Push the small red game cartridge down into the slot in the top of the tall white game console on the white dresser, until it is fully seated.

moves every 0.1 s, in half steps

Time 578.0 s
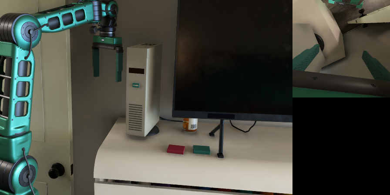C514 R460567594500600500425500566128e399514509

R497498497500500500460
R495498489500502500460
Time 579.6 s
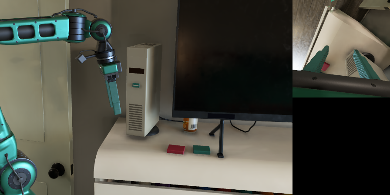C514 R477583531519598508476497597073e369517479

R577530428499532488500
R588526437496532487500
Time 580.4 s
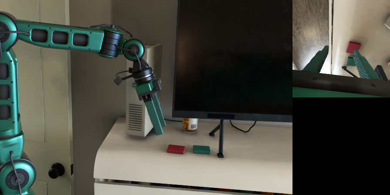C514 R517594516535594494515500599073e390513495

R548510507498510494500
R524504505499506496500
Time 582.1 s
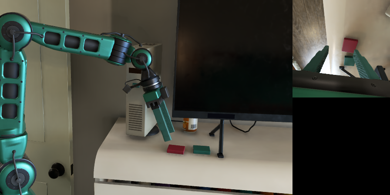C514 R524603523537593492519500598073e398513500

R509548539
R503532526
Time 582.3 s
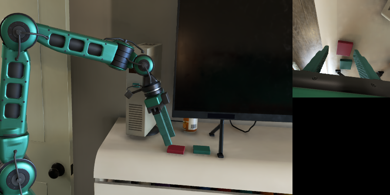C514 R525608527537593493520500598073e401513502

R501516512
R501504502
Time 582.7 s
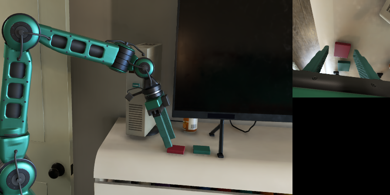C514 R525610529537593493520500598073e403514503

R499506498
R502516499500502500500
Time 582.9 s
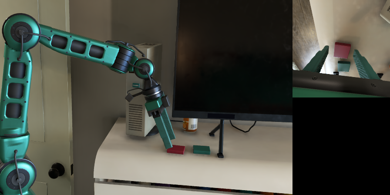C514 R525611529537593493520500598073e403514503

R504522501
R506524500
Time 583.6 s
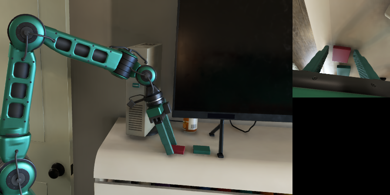C514 R527616529537593492521500598073e406514505

R499498498501500502460
R499498498501500502460
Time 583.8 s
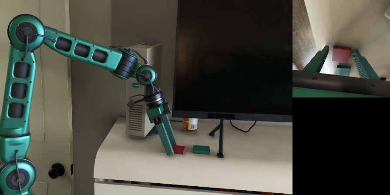C514 R527616529536593493521500598073e406514506

R499498498500500500460
R498498499499500498460
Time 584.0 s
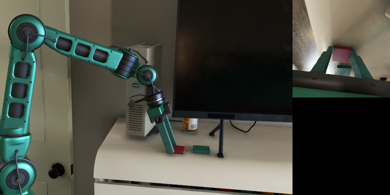C514 R527616529536593493521500598050e406514506

R498498501500500500490
R498498501500500500490
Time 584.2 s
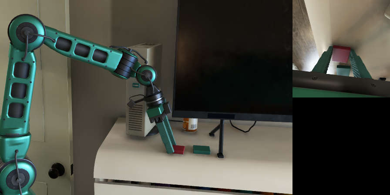C514 R527616529536593493521500598050e406514506

R499498498500500500490
hold
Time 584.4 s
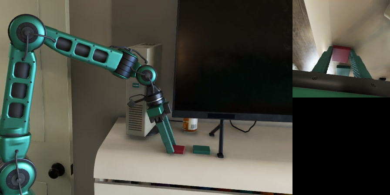C514 R527616529536593492521500598050e406514506

hold
hold
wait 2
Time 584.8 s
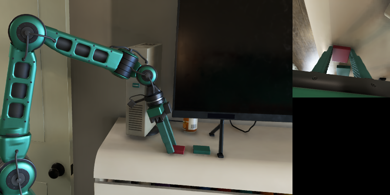C514 R527616529536593493521500598050e406514506

R497486490502502499500
R496470485502504501500
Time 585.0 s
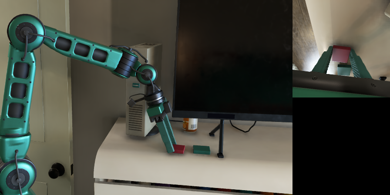C514 R527614528536593493522499598050e406514505

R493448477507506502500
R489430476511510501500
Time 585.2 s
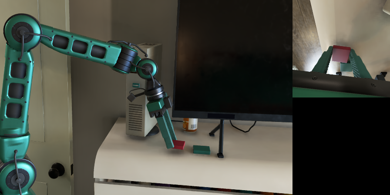C514 R526608526535593495524496597050e404514504

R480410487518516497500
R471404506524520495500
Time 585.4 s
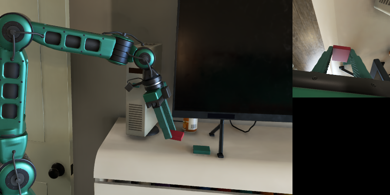C514 R523598525536593499531489594050e399513500

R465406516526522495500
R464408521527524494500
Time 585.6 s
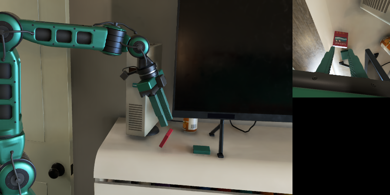C514 R520588528538592505539479590040e393513496

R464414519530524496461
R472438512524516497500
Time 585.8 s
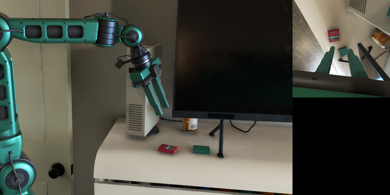C514 R516579529541591512546469583040e387513492

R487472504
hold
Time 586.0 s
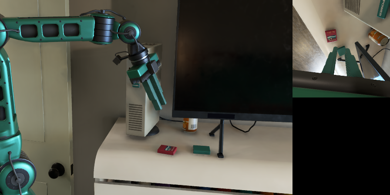C514 R515577530541590514547466582008e385513490

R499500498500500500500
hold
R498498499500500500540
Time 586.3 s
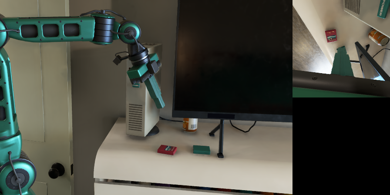C514 R515577530541590514547466582000e385513490

R496502495501504502540
R497506490501508504540
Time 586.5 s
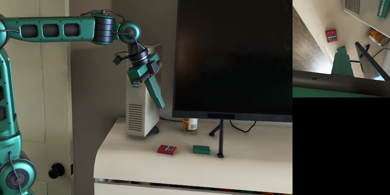C514 R515578530541590513548466581000e385513490

R496514487502514506540
R494520481503522510540
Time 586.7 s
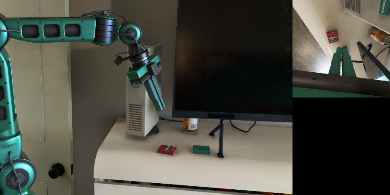C514 R515579529539591512553467578021e385513491

R493524477503528512540
R492526473503532512533
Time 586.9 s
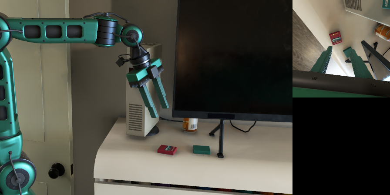C514 R514582526536593509562469572061e387513492

R492524473503534512500
R492524473504534513500
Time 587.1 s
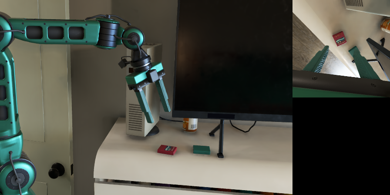C514 R514585523533594506572471563073e388513493

R494522473504536513500
R495520474501536512500
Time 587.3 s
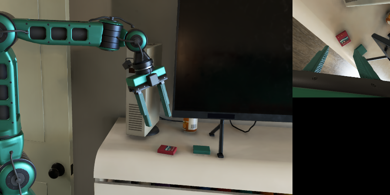C514 R513588521529596503581474552073e391513494

R495518476501534510500
R495518476501534510500
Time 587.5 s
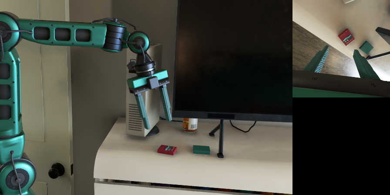C514 R513590518525597500589477540073e393513496

R495514476501536510500
R496514478501536512500
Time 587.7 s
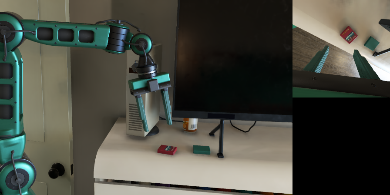C514 R513592516521598497594481528073e395513497

R498510478501536510500
R498510480501534510500
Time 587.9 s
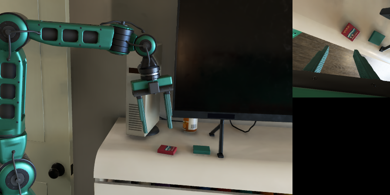C514 R513593514516599495598485514073e398513499

R499510484501534510500
R501508483500536508500
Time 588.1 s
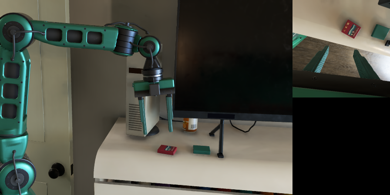C514 R513595512512599494599488501073e401513501

R500508485498536509500
R500506485498534509500
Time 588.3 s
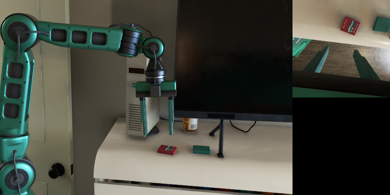C514 R513596511507599492599492487073e405514502

R502506487500534508500
R502506487500536508500
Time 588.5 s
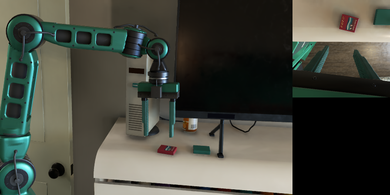C514 R513597509503600491596495474073e408514504

R504506493498536509500
R504506493498536509500
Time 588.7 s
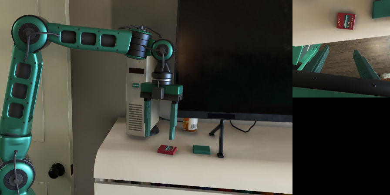C514 R514598508498600491592498460073e412515505

R503504495498534509500
R505504494498536509500
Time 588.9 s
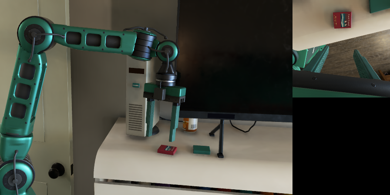C514 R514598508493599491586501449073e416516506

R506504498498536509500
R506506498498534509500
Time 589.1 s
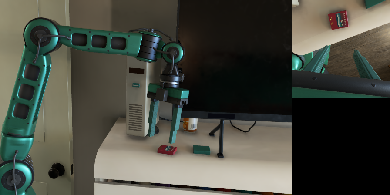C514 R515599508489599491578503437073e420517507

R506506500498534509500
R509504502498536507500
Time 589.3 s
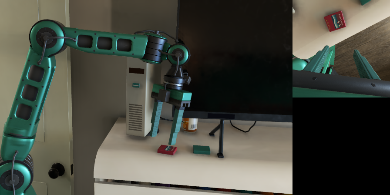C514 R516600508484598492568505427073e424518507

R509506504498534507500
R509506508498536509500
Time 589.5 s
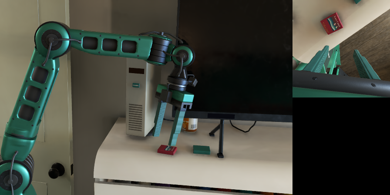C514 R517600509481598493558506419073e428519506

R509506508497536511500
R509506510496534509500
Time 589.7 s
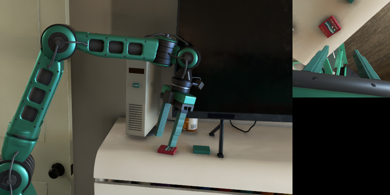C514 R518601510476597496546507411073e433521507

R512508513496534509500
R510506514496536509500
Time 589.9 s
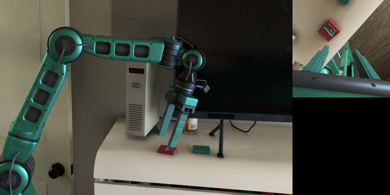C514 R520602512472596498533507406073e437523507

R511510516497536511500
R509508516497534511500
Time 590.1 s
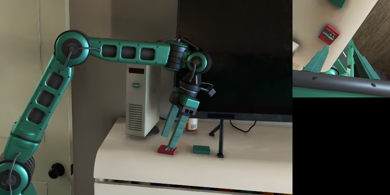C514 R521603514468595500520507402073e442525508

R512510519497534511500
R512508521497534511500
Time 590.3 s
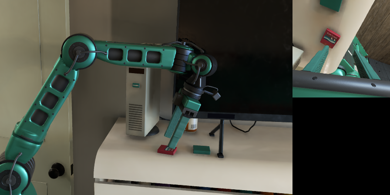C514 R523604516464593504506506400073e447528509

R512510521497534511500e561538516
R511510524495534512500e559540516
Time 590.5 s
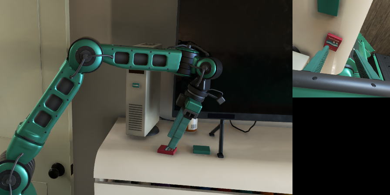C514 R524605519461592507493505400073e451530509

R509510523495532512500
R509510523497526511500
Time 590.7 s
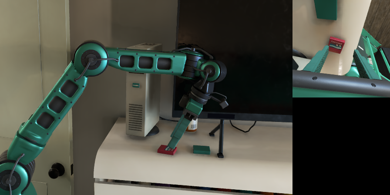C514 R526607522458590510480502402073e455533510

R506504515498520507500
R503504510499514504500
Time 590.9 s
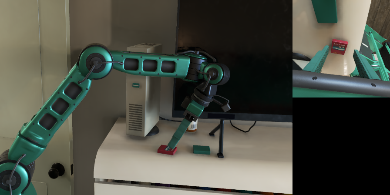C514 R527608524456589513472500404073e458535511

hold
R500500500501502502500
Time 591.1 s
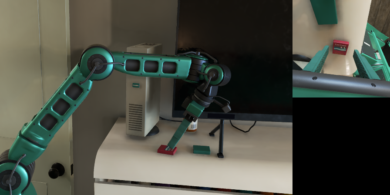C514 R527608524456588514469500405073e459536511

R498498499
hold
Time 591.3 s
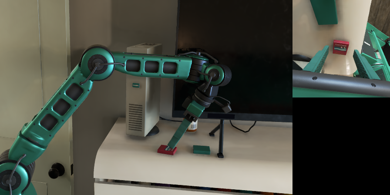C514 R527608524455588514469500405073e459536511

hold
hold
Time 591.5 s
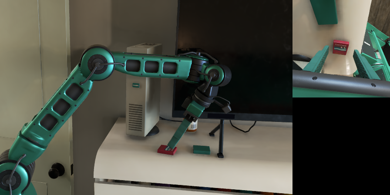C514 R527608524455588514469500405073e459536511

R496508499
R494520500
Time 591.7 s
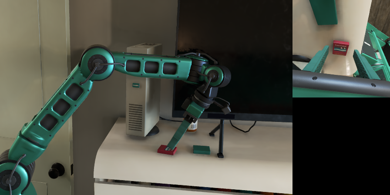C514 R526609525455588514469500405073e459536511

R492528502
R492532502
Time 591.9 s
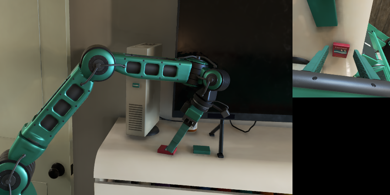C514 R526613525455588514469500405073e460536510

R492526502
R496514501499502498500
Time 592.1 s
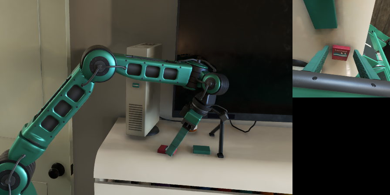C514 R525615525455588514469500405073e460536510

R496504499
R497500497
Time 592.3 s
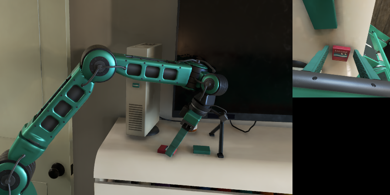C514 R525616525456589515468500405073e460536509

hold
R498500499500500500460
R498498499500500500460
R498498499500500500460
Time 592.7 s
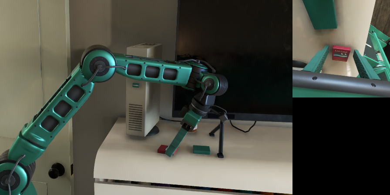C514 R525616526456589514468500405073e460536509

hold
hold
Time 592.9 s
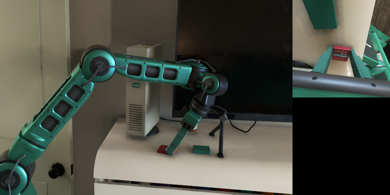C514 R525616526456589514468500405050e460536509

R498500499500500500460
R498500499500500500490
R498500499500500500490
R498500499500500500490
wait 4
R497486490502498499500
